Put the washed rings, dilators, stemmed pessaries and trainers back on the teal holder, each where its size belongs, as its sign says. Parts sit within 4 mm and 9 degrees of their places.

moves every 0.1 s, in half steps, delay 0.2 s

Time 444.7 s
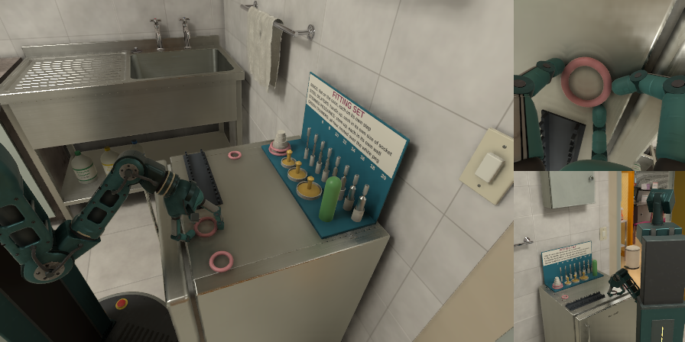C538 R463645377524597503403525497057t500444656i522513635m476514637e388632345

hold
hold
R499492503t500505500
R502478506
R515466522500496500500
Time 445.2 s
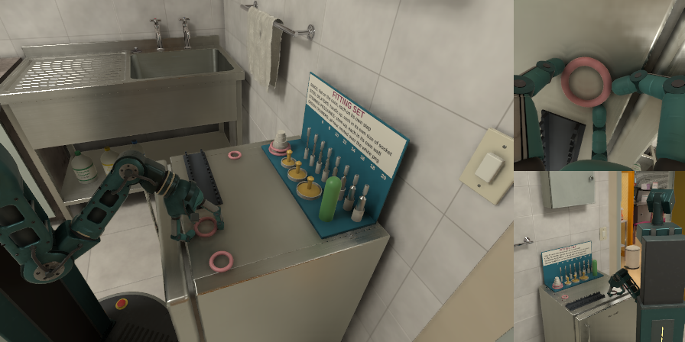C538 R463644377524597502403524497056t500445656i522513635m476514637e388632345

R525464540
R538462561502494499500
R547464575501492497500
R551466582503490497500
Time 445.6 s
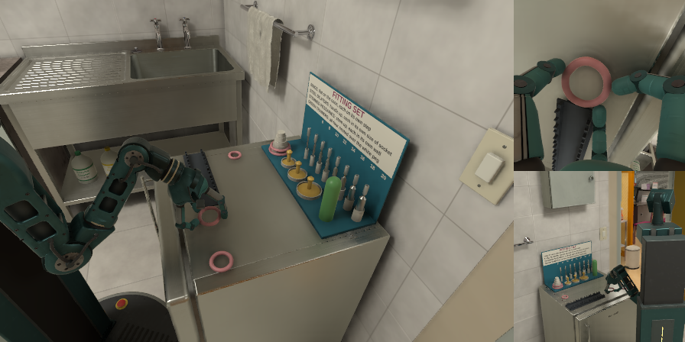C538 R469636387524597504403524494056t500445656i522513635m476514637e399631353

R554470586503490497500
R555472588503490497500
R555474588503490495500
R555476588503488495500
